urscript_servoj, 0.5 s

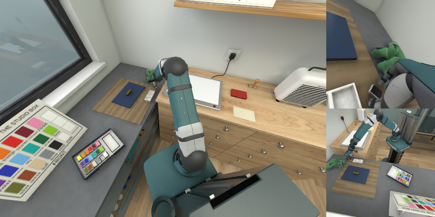R joints 7 47 87 12 2, 716 -64 25, -5 3 -100, 99 -15 -5, 20, tips 15 23 124, 15 71 125, 6 43 75. Torso joints 568. Base. Camera 8 146 710, 54 -22 -81, -37 -93 0
servoj([0.1214, 0.8167, 1.5182, 0.2107, 0.0356])
rq_move(203)
set_thumb([0.015, 0.023, 0.124])
set_index([0.015, 0.071, 0.125])
set_middle([0.006, 0.043, 0.075])
set_torso([0.568])
set_base([0.000, 0.000, 0.0000])

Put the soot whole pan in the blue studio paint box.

rq_move(228)
set_thumb([0.015, 0.030, 0.124])
set_index([0.015, 0.065, 0.125])
set_middle([0.006, 0.044, 0.075])
